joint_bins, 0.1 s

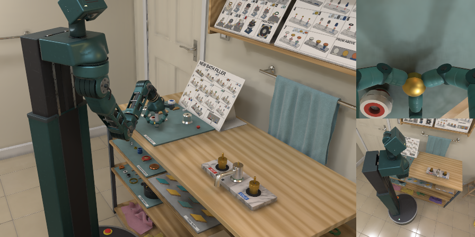R joints -97 28 98 -19 -90 -156, 52 487 24, 0 0 -100, -38 -92 0, 20, tips 0 -20 135, 15 9 135, -15 9 135. Torso joints 558. Base. Camera 1005 -1016 899, -43 79 -42, 87 48 1

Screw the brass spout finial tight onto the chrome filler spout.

129 134 134 128 116 123 9 128 128 128 129 127 128 128 127 128 128 128 128 128
